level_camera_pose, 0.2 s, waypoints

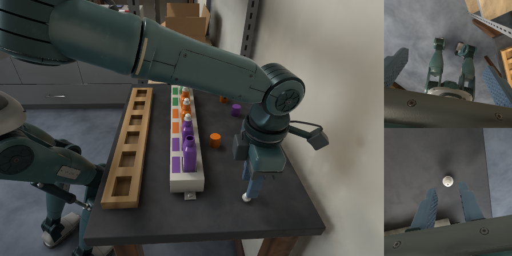R 125 366 306, 0 100 0, 1 0 -100, 33. L -421 -19 1006, 0 100 0, 83 0 -56, 110. Base. Camera 420, 2 60 80, 100 -3 0
R531592326500600500501500400033 L395495502500600500583500444110 B500500500

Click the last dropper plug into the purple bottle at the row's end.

R531598326500600500502500400032
